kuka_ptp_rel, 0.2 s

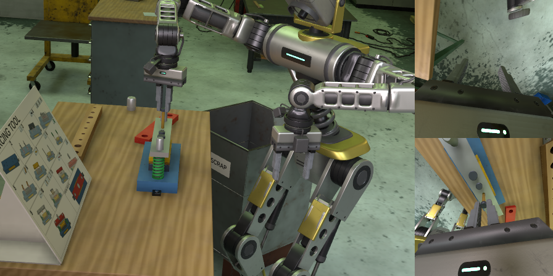R joints 114 35 -111 96 -71 82 19, 462 -154 188, 0 0 -100, 60 -80 0, 13. L joints 111 66 -111 118 -84 84 -66, 380 280 142, 0 0 -100, -90 44 0, 68. Torso joints 381. Base. Camera 1493 1271 833, -60 -71 -38, -78 62 7

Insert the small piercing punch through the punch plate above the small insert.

R: PTP_REL {A1 -0.14, A2 -0.08, A3 -0.11, A4 0.23, A5 -0.56, A6 -0.52, A7 0.33}
R: GRIP(7.3)
